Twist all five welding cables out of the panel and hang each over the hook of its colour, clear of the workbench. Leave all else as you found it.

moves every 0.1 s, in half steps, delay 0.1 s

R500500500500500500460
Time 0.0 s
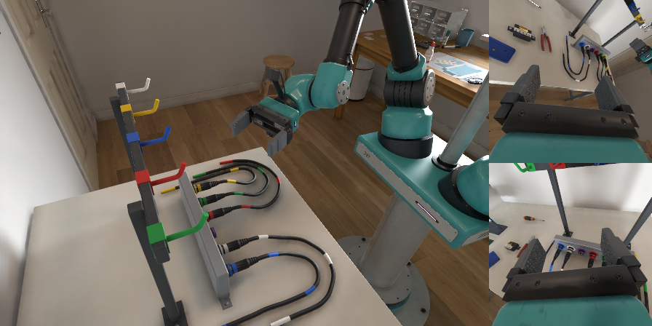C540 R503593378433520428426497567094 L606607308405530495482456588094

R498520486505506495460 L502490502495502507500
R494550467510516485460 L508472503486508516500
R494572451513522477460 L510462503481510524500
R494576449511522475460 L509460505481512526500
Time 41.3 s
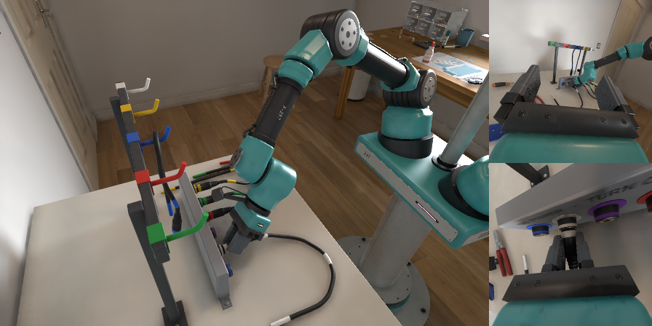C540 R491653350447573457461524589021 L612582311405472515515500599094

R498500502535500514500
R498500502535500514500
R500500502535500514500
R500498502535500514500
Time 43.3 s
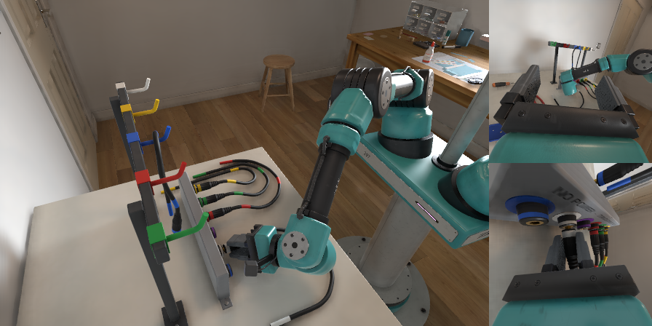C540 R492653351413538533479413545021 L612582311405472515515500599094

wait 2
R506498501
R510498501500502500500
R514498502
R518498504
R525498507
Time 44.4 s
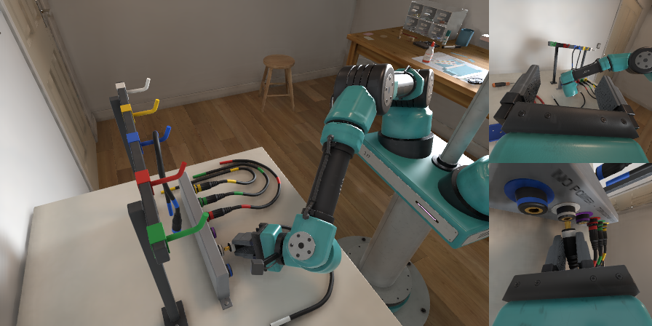C540 R496652352413537534480413544020 L612582311405472515515500599094

hold
hold
hold
R502506500490496487500
R502510500481492476500
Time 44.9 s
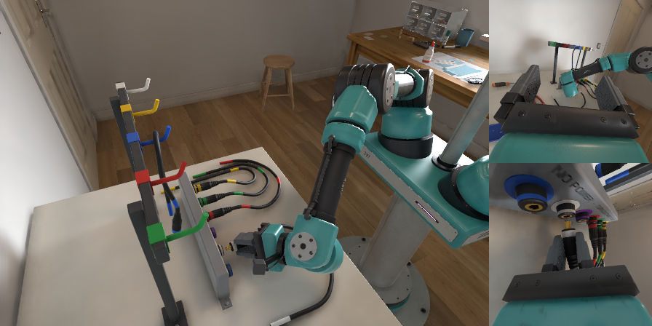C540 R496653352414539533478413545020 L612582311405472515515500599094

R502510502477492473500
R504510500475492475500
R504510502473494475500
R504510502471494474500
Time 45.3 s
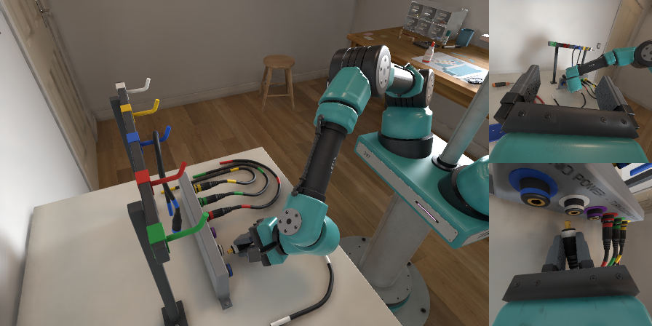C540 R497655352422559520460428557020 L612582311405472515515500599094

R504510500471494474500
R504512500471496476500
R502512500471498476500
R504514500470498478500
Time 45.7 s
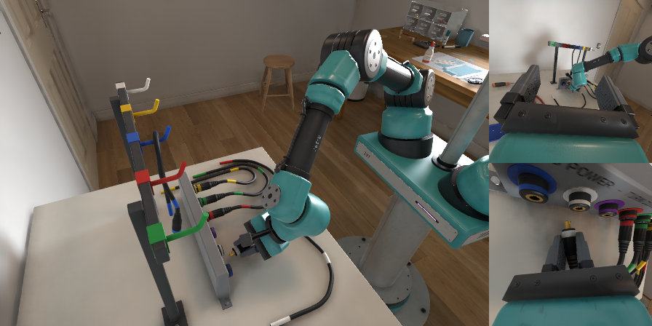C540 R498657352433575503447450569020 L612582311405472515515500599094

R504516498474500481500
R502522498480500485512
R500514500489500493500
hold
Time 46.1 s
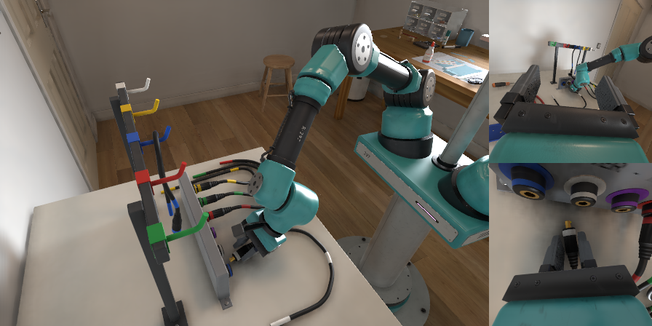C540 R498661352443581489442470576030 L612582311405472515515500599094

R500500500498500498500
hold
R500500500500500500500
hold
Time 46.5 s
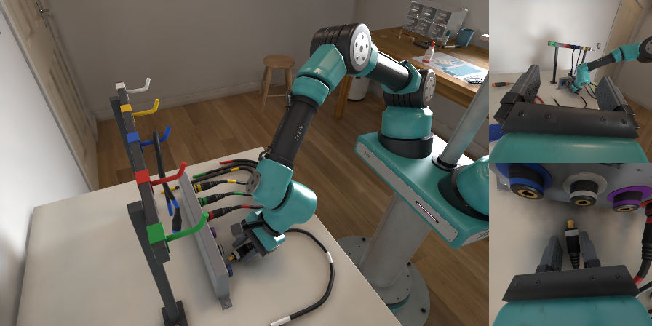C540 R498661352444582488442471576032 L612582311405472515515500599094

hold
hold
R510460503
R521424507500496498500
R539426507505488495500
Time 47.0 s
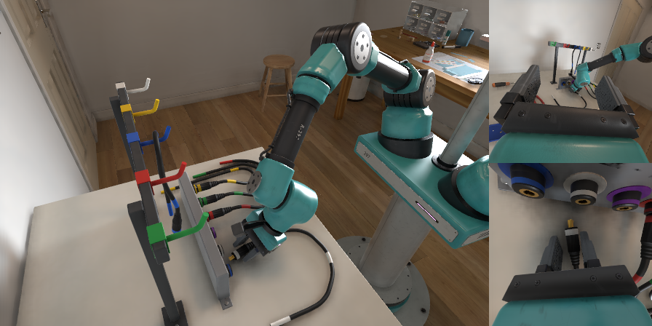C540 R499658352444582488442471576032 L612582311405472515515500599094

R556456505508478487494
R562474502508474483500
R562488504508472483500
R564494502506470483500
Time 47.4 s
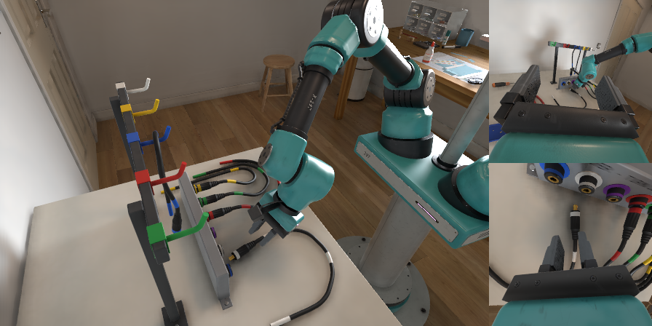C540 R510646354452586485430472566026 L612582311405472515515500599094

R564496502504470484500
R564494502504470484500
R566494502504468484500
R566492502502468486500
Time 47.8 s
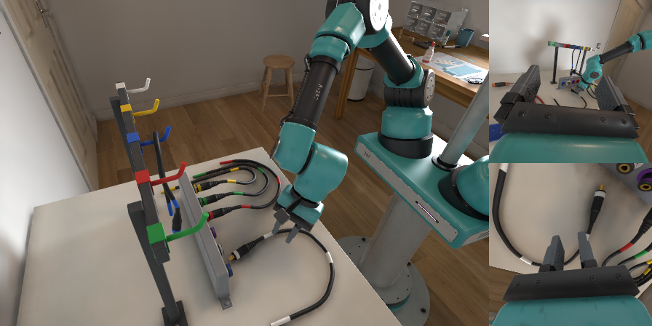C540 R524645354466592480415479548026 L612582311405472515515500599094

R568494502500468486500
R568492500500468486500
R570492501497468488500
R572490501497468488500
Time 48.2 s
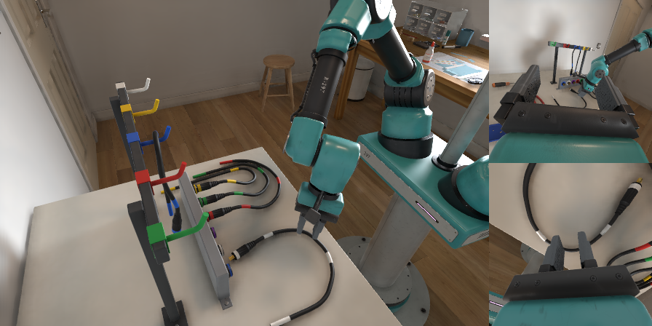C540 R538643354480594474404487526026 L612582311405472515515500599094

R566492502497470490500
R542496501497480494500
hold
hold
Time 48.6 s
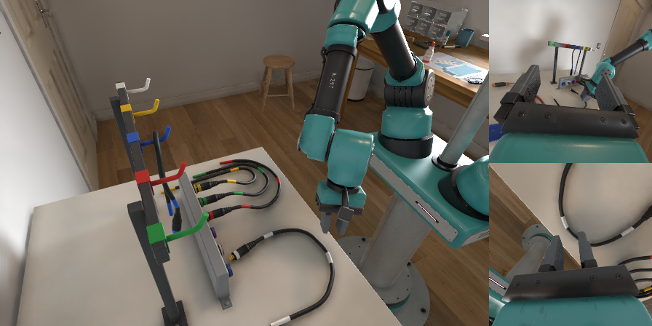C540 R551641355491595469400493506026 L612582311405472515515500599094

hold
R504546484507500495500
R506588470511500489500
R506598468509500489500
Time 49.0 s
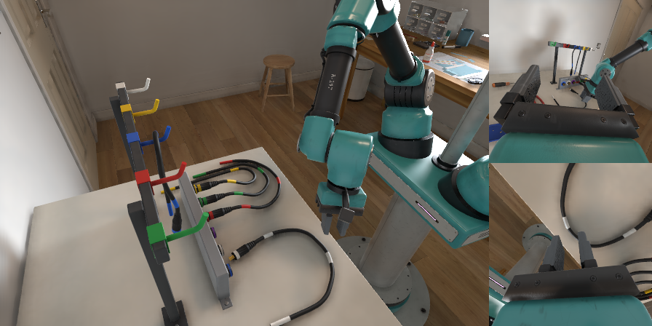C540 R552648352495596472400496505026 L612582311405472515515500599094

R503578478505500495500
R502556486502500498500
R501536494
R500518498500500500500
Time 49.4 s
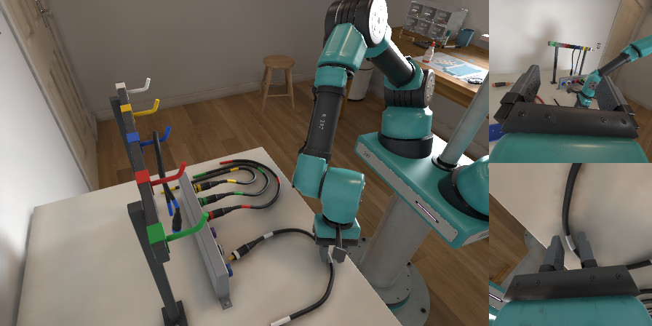C540 R552662348499597476400500505026 L612582311405472515515500599094

hold
hold
R500500500500500500474
R500500500
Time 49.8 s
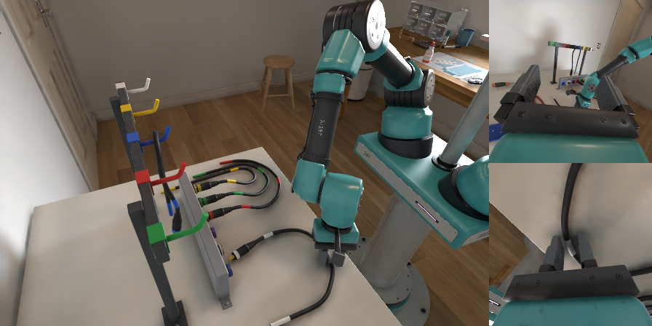C540 R552665348499597476400500505026 L612582311405472515515500599094

hold
hold
hold
hold
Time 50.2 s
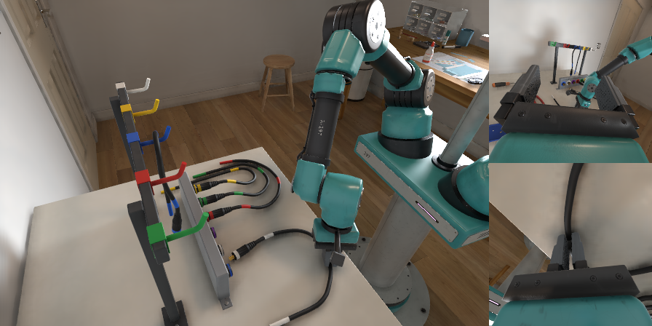C540 R552665348499597476400500505009 L612582311405472515515500599094

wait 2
R494478499500500504500
R486458498499500506500
R476456497497500510500
R466462498496500516500
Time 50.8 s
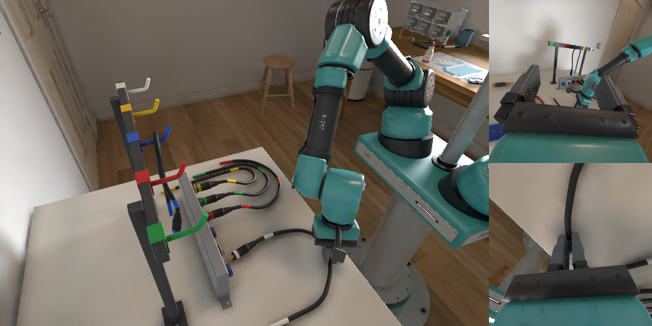C540 R551660348497597475400498505009 L612582311405472515515500599094

R460454497496500520500
R456440495495500522500
R444432493493500525500
R432428494492500531500
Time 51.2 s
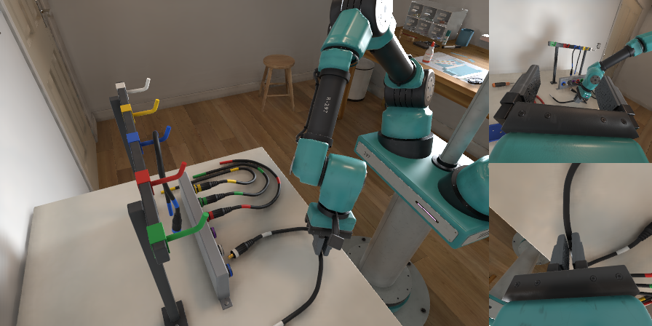C540 R543650347484595472401485505009 L612582311405472515515500599094

R424428493492500535500
R423430491490500535500
R421430490490500535500
R422428493489500537500
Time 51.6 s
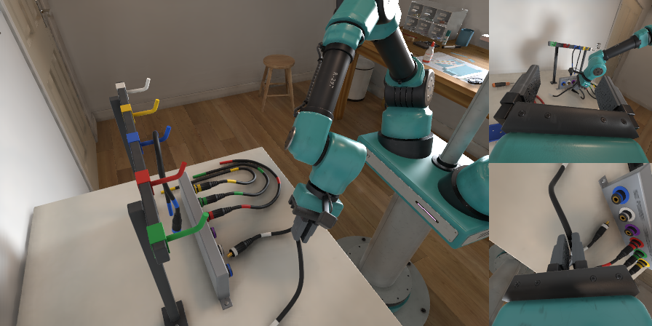C540 R525632345459584465409459507009 L612582311405472515515500599094

R426422493489498537500
R429418491489498537500
R436416492488498535500
R442410493488496535500
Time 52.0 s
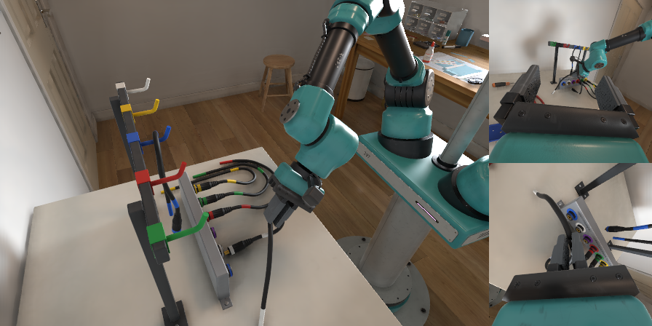C540 R511618344442570459421440510009 L612582311405472515515500599094

R450406494490494535500
R460404497490492535500
R465404510490492533500
R463408522492492531500
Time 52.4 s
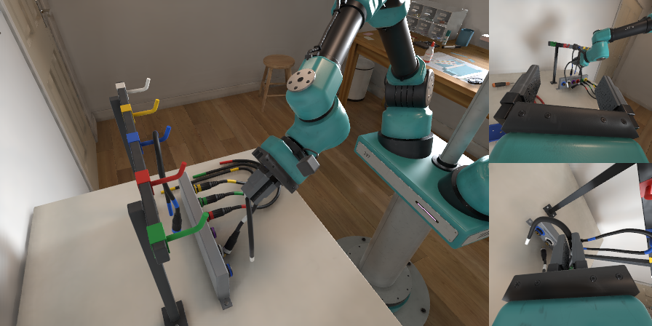C540 R500598343428549451438423512009 L612582311405472515515500599094

R466416532494492530500
R469426541495492526500
R470432551497492524500
R466438560499494522500
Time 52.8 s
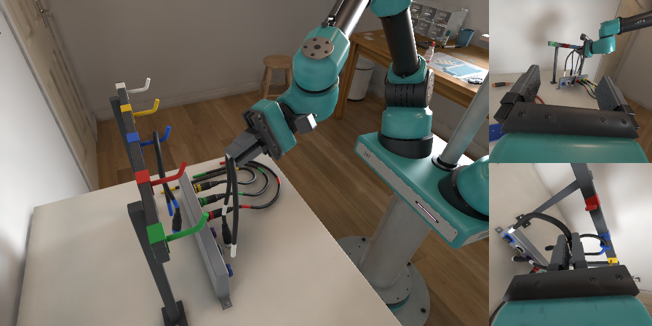C540 R493580350423531444455412513009 L612582311405472515515500599094

R463450574502494520500
R458464583504496517500
R453474591504496515500
R450478593504498515500
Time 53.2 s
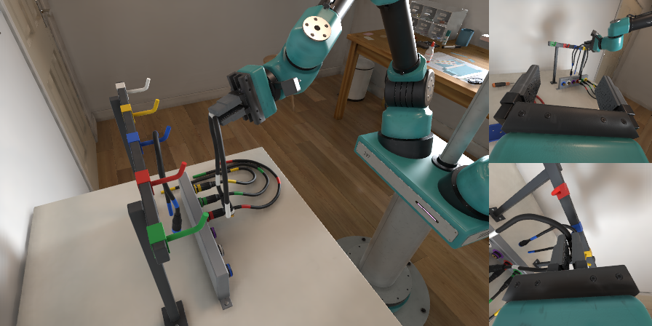C540 R485569366422521441467406510009 L612582311405472515515500599094

R452480593505498513500
R452480595507498511500
R452480595507498511500
R451480591507500511500
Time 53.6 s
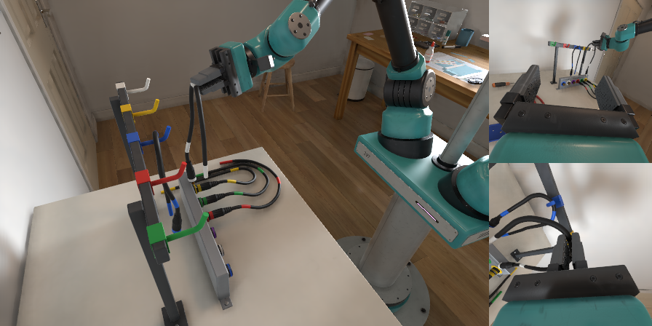C540 R474564386422516440476403505009 L612582311405472515516500599094

R447482586507500509500
R442482576507498509500
R442484549507498507500
R443490525505500505500
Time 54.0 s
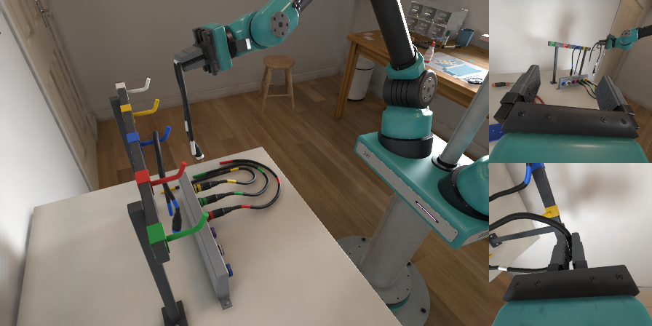C540 R463560405421514440483402500009 L612582311405472515515500599094

R444492509505500505500
R447496506505500505500
R450510494
R454526482502500502500
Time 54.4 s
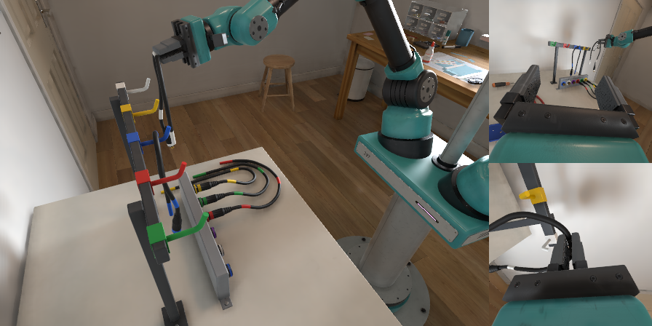C540 R451559408421514440486401495009 L612582311405472515515500599094

R463538471
R470542464500498502500
R480538467
R485536476
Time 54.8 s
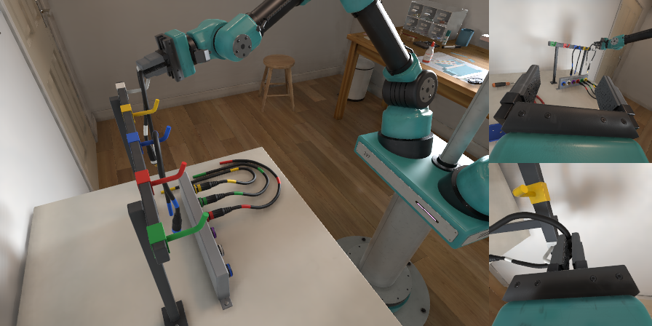C540 R442566403422514440487401494009 L612582311405472515515500599094

R494536487
R497538496
R500536500
R500532500500500500530
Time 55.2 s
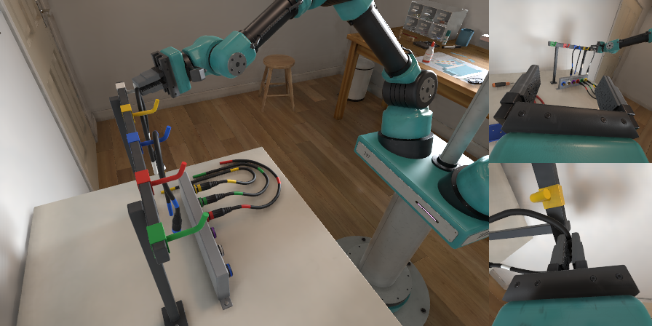C540 R440574399422514439487401494009 L612582311405472515515500599094

R500518500
R500508500
hold
hold
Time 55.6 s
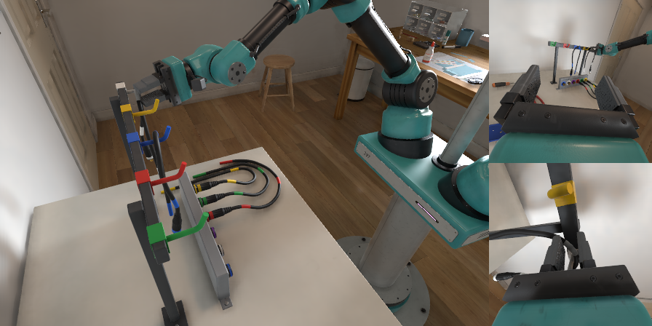C540 R440578399422514439487401494028 L612582311405472515515500599094

hold
hold
hold
R506502503
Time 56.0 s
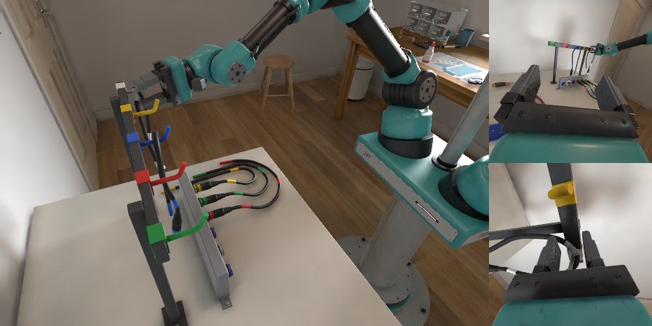C540 R440578399422514439487401494039 L612582311405472515515500599094

R531508514
R557516525
R569522529498500496500
R568528524495502491493
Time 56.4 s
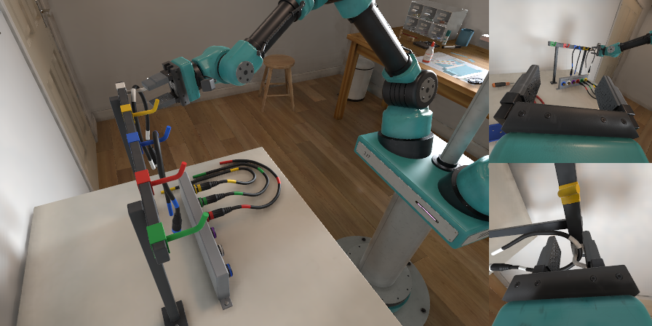C540 R447580402422513439487401494039 L612582311405472515515500599094

R555534511488504484500
R541540497481506476500
R526540487477508471500
R518538484480508469500
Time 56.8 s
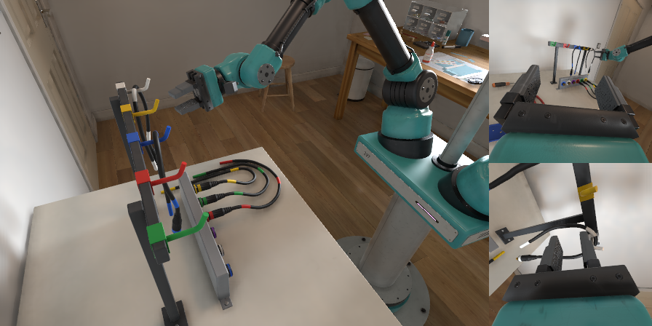C540 R459587405422517440476403504032 L612582311405472515515500599094

R516540482480508469500
R516536484477510471500
R516536484477510471500
R516536484479510471500
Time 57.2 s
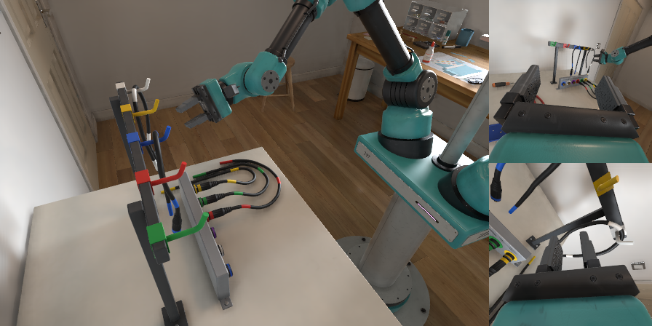C540 R463595401422525442456413522032 L612582311405472515515500599094

R514538484479510471500
R516538482479512471500
R516536484479512471500
R516536484479512471500
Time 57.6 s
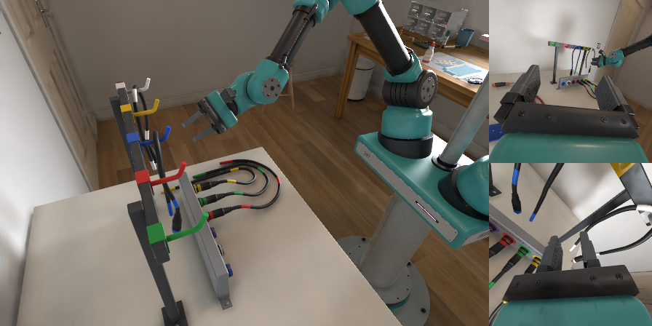C540 R466604398424532444441429539032 L612582311405472515515500599094

R516538484479512471500
R516536484479514473500
R516536484479514473500
R516536484479514471500
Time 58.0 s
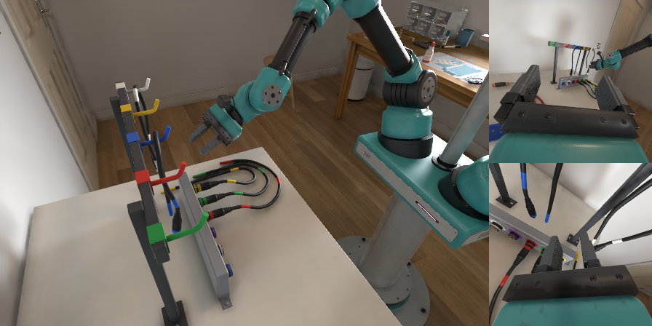C540 R469611394426539445433450555032 L612582311405472515515500599094

R516536484479514471500
R516534484479514473500
R516536484481516474500
R516536484481516474500
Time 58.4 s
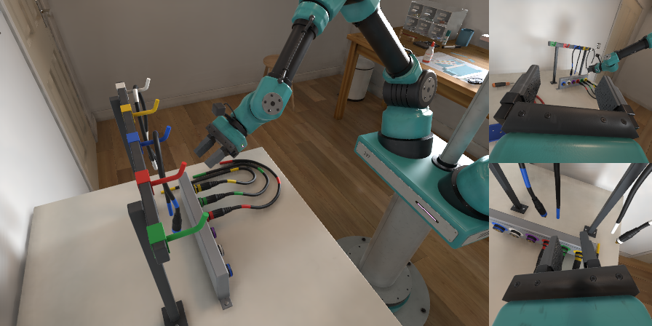C540 R474620390429546446432478570032 L612582311405472515515500599094

R516536484481516474500
R516536484481516474500
R516536484479518473500
R516536484479518473500
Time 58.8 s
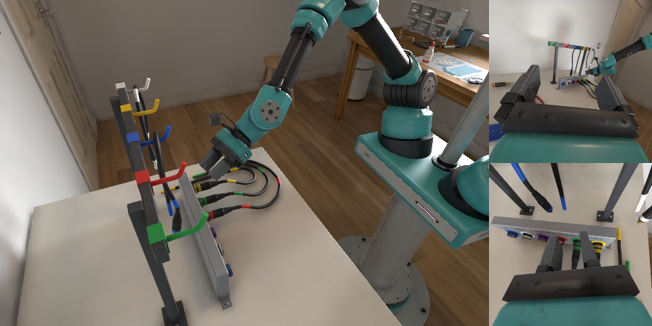C540 R477627387432552448438499579032 L612582311405472515515500599094

R516534484481518474500
R516536484481518474500
R516536484481518474500
R516534486483518476500
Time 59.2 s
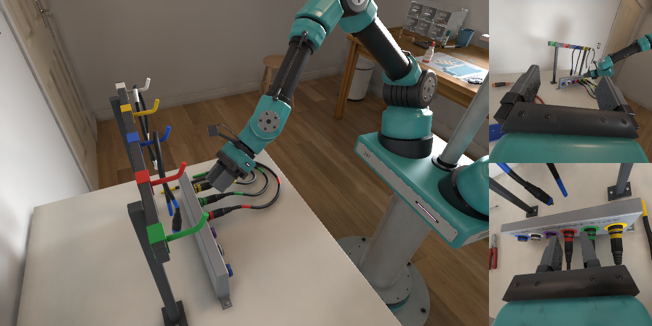C540 R480635383436557449452522585032 L612582311405472515515500599094

R509520491490510485500
hold
hold
hold
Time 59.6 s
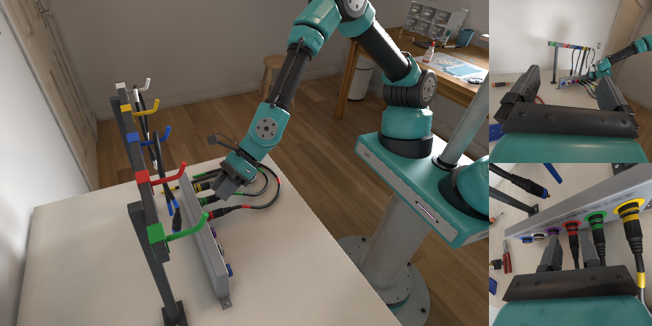C540 R482639381439560449462535586032 L612582311405472515515500599094

hold
hold
R493524489
R485546476
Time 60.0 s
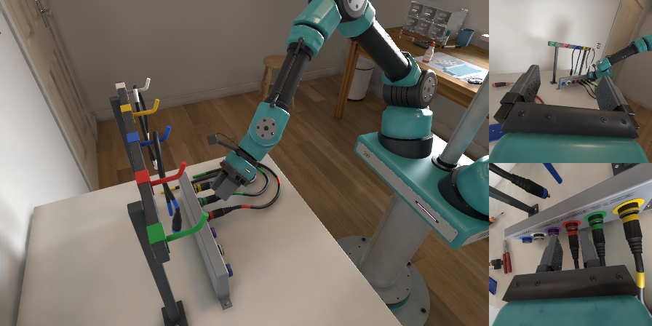C540 R482639381439560449462535586032 L612582311405472515515500599094

R487550474
R490538481
R496530485
R499524490
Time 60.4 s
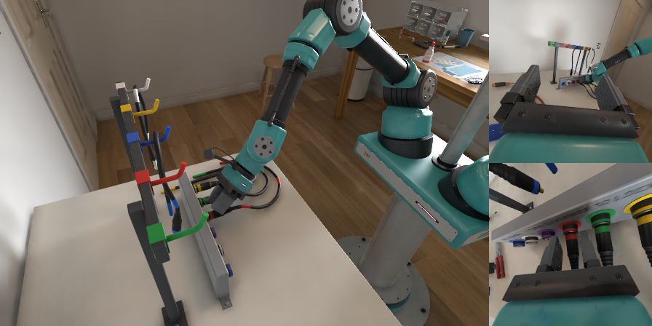C540 R479648377439561449462535586032 L612582311405472515515500599094

R501512494
hold
hold
R500500500500502500468
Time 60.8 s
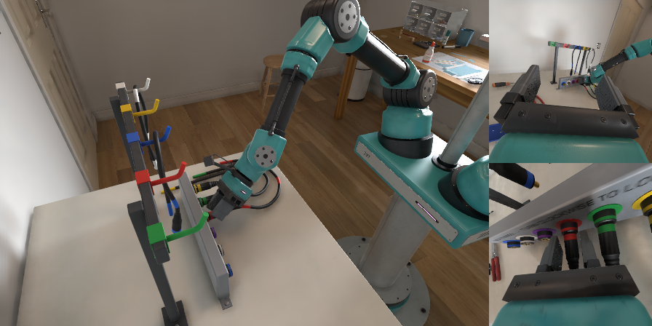C540 R479652375439561449462534586032 L612582311405472515515500599094

hold
hold
hold
hold
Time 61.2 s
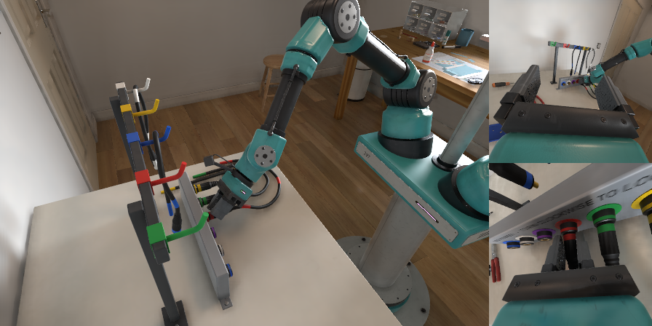C540 R479652375439561449463534586021 L612582311405472515515500599094

R500498500
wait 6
R498498502511500505500
R500498502521500509500
R500498500527500511500
R500498500533500512500
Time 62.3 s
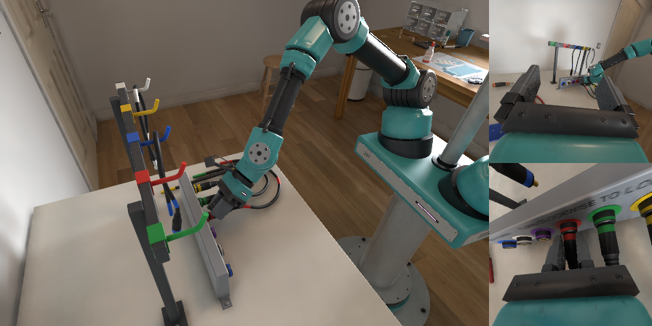C540 R479652375437562454462527588021 L612582311405472515515500599094

R500498500535500514500
R500498502535500514500
R500498502537500515500
R500498500537500515500
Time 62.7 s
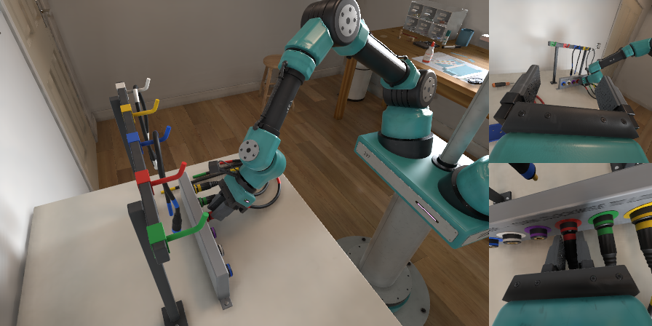C540 R479652375430564469460501592021 L612582311405472515515500599094

R500498500535500514500
R500498502535500514500
R500498502535500514500
R500498502537500515500
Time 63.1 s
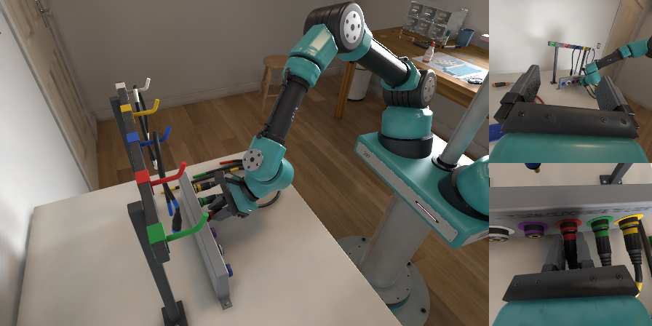C540 R479652375423562486462473588021 L612582311405472515515500599094

R502498502537500515500
R502498502535500514500
R504498502535500514500
R506498503537500515500
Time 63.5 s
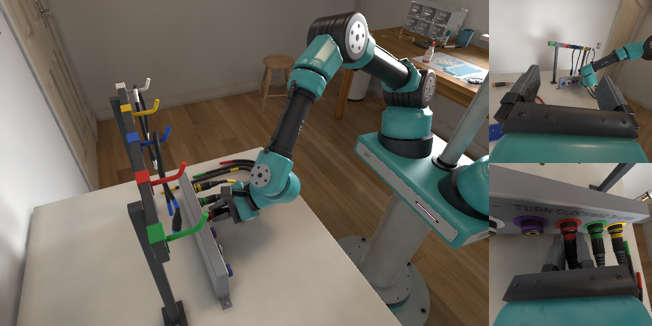C540 R479652375416554501466447578021 L612582311405472515515500599094

R506496503537500515500
R508496503537500515500
R510496503535498512500
R512496503537498513500
